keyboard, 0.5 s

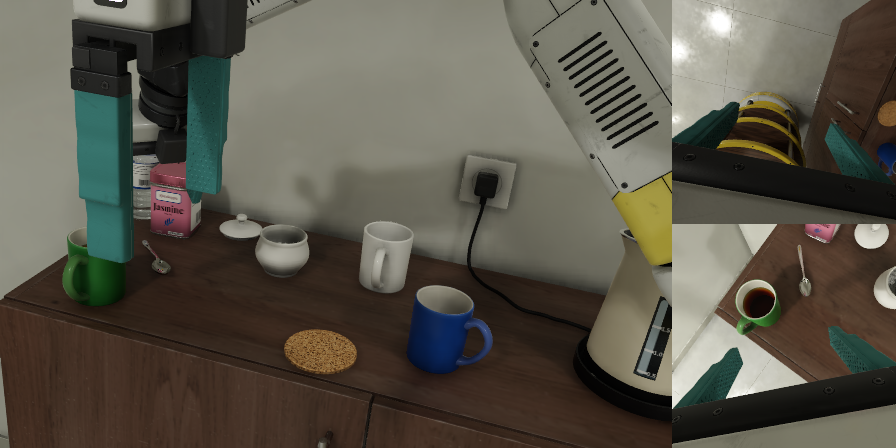R -202 350 832, -22 91 35, 85 0 53, 110. L -93 178 415, 0 100 0, 27 0 96, 110. Camera 1363, 4 40 92, 99 -11 0

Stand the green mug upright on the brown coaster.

R> a71 f57 w36 i4 e7 j2
